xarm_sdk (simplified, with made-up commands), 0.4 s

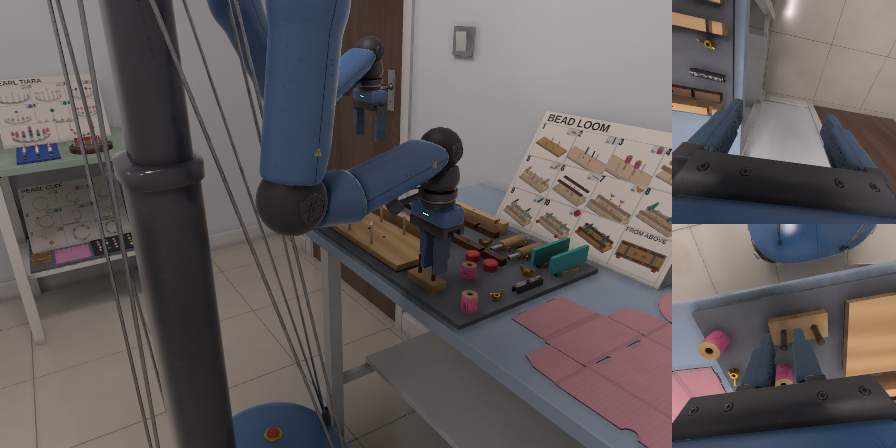R 320 -172 63, 0 0 -100, 0 100 0, 24. L 528 359 185, 0 0 -100, 0 100 0, 94. Base. Camera -270 -829 515, 46 80 -39, 86 -51 -2
right.set_servo_cartesian([319.6, -171.8, 63.2, -179.8, 0.1, -180.0])
right.set_gripper_position(220)
left.set_servo_cartesian([528.2, 359.5, 185.5, 179.9, 0.1, -180.0])
left.set_gripper_position(850)
base.move(0.0, 0.0, 0.0)

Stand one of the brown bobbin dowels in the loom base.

right.set_servo_cartesian([320.1, -171.8, 61.1, -180.2, -0.1, -180.0])
right.set_gripper_position(3)
left.set_servo_cartesian([528.2, 359.5, 185.5, 179.9, 0.2, -180.0])
base.move(-0.1, -0.1, 0.0)
